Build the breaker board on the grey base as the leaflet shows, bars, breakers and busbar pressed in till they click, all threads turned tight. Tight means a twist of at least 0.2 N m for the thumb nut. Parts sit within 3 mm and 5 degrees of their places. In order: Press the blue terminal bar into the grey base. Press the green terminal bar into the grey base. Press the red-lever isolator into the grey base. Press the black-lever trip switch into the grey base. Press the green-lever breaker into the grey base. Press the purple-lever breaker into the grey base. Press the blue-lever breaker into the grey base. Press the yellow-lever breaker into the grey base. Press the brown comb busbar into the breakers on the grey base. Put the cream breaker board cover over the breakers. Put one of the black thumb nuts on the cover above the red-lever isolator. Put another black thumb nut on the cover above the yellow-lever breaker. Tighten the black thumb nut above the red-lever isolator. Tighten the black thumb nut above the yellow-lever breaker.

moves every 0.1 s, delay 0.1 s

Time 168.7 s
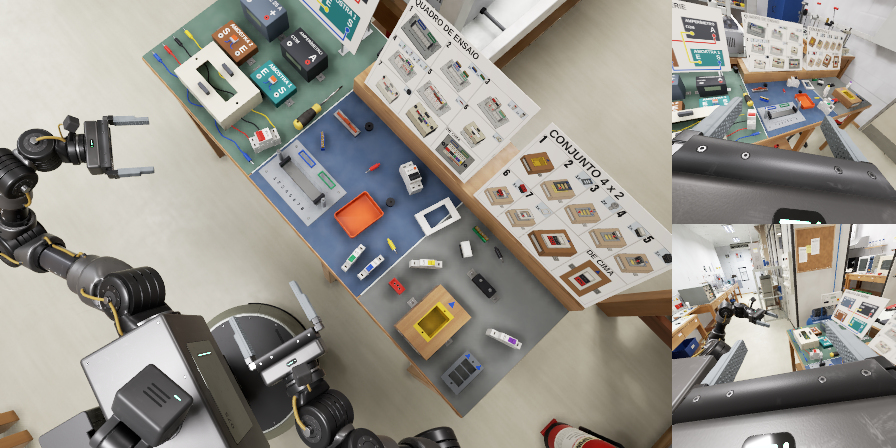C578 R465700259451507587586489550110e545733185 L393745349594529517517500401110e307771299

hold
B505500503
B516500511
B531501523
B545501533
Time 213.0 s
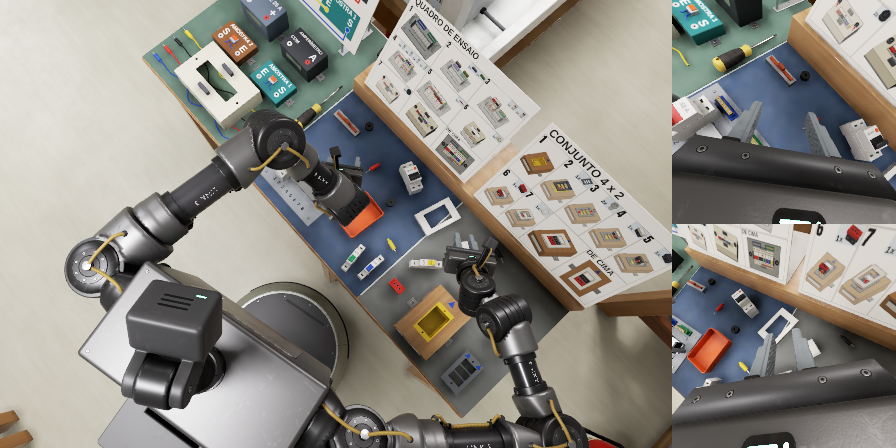C578 R578782301511571570599500485024e595726195 L507799360516569571597500478060e467704336

L552495494501533498500e471508527
L550496493500532499500e472508525
L550495493500533499500e475505521
L550495492500533498500e482504514
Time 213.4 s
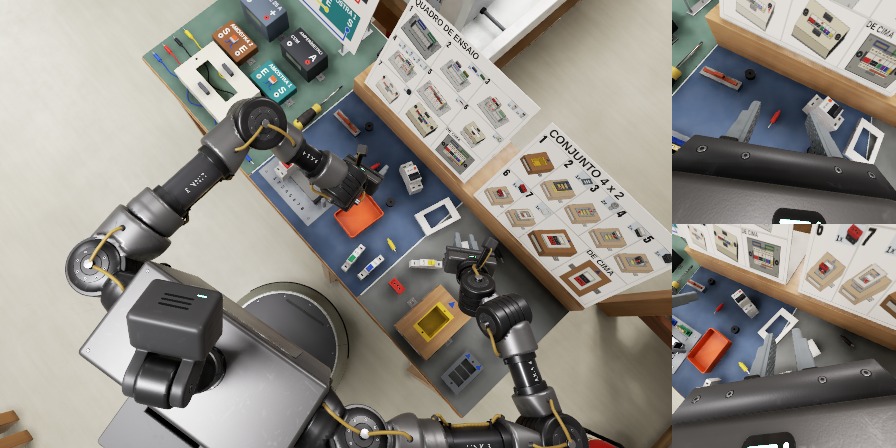C578 R577782301511571570599500485024e595726195 L530798357548569555575501434063e456708347

L549497491500532498503e488508509
L545500491500530498500e491517505
L534508495500522498500e494524501
L522516498500513498500
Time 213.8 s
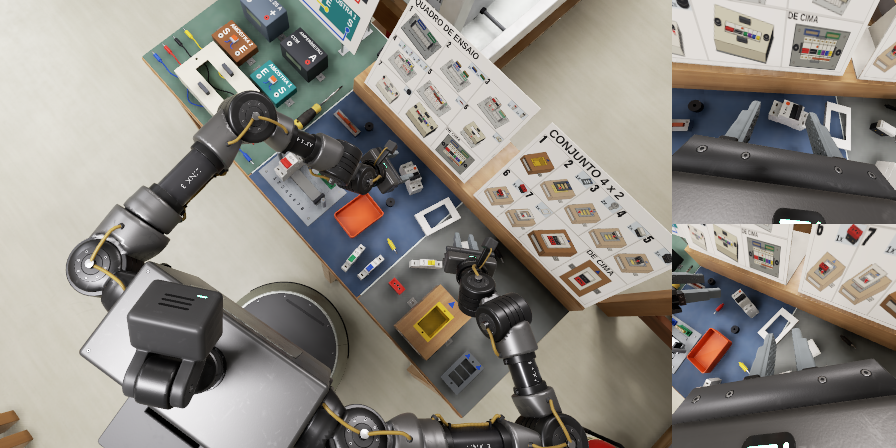C578 R578782301511571570599500485024e595726195 L548797353566568532543501410066e453713348

L511522500500506499500
L506521501
L502514501
L501507501
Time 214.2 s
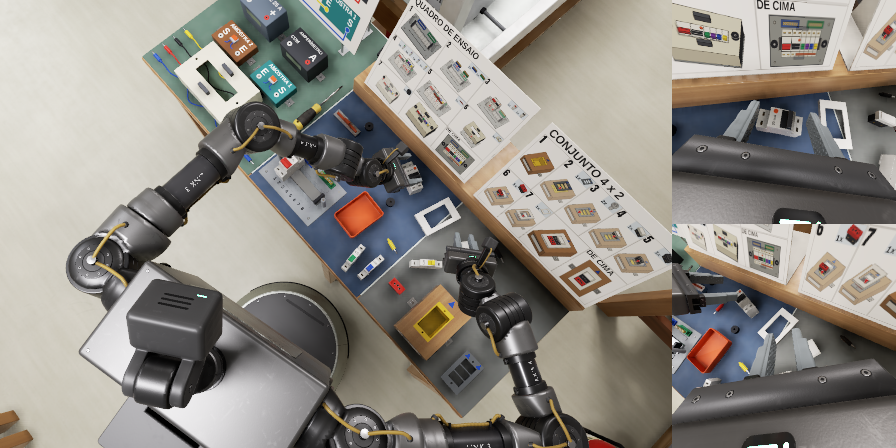C578 R578782301511571570599500485024e595726195 L553804353569567527536500407066e454719346

hold
hold
hold
L503505499
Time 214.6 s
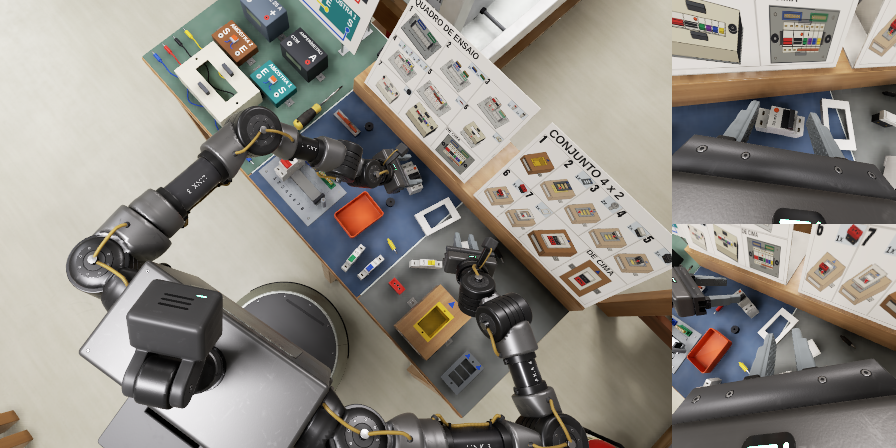C578 R577782301511571570599500485024e595726195 L553806354570567527536500407066e455721345

L506511499500501500500e502514494
L508517500e502522491
L507518502e503523490
L506519503
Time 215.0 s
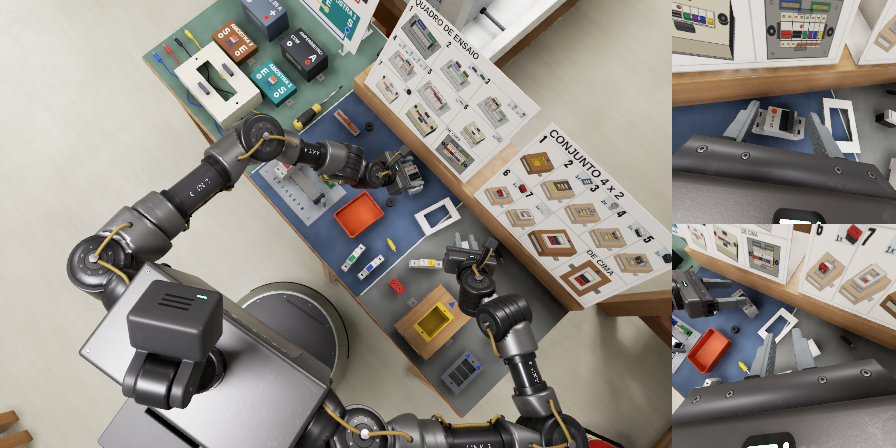C578 R578782301511571570599500485024e595726195 L556810354570567526535500406066e455725343

L505517503
L503511501
L502504500
hold
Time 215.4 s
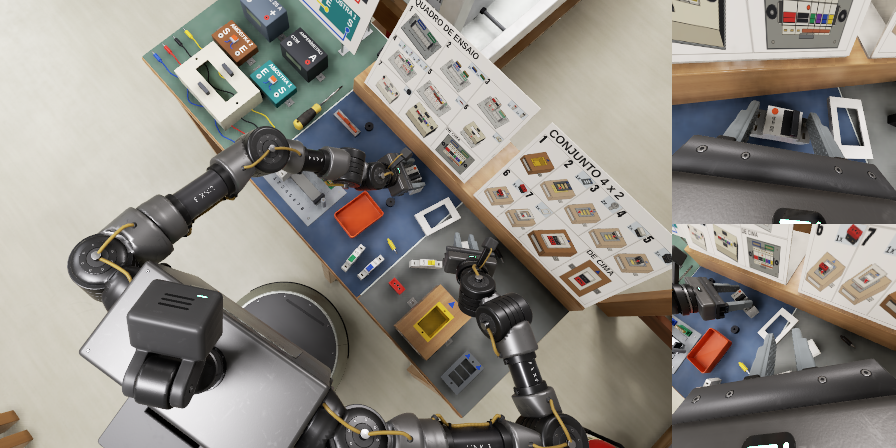C578 R578782301511571570599500485024e595726195 L557816354570567526535500406066e457732339

L499500500500500500466
hold
hold
hold
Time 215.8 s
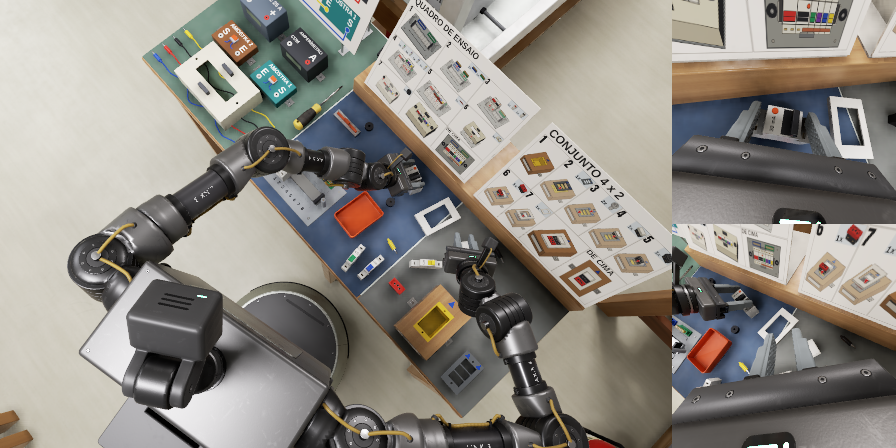C578 R578782301511571570599500485024e595726195 L557816354570567526535500406048e457732339

hold
hold
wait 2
L500486500
L500470500
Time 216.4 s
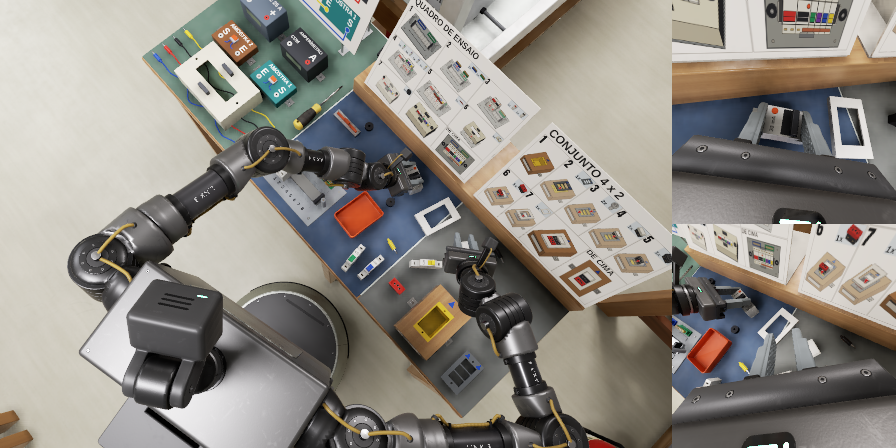C578 R578782301511571570599500485024e595726195 L557816354570567526535500406045e457731339

L497453501500501500500
L491448500500504500500
L480452499500509500500
L467463498499514500500
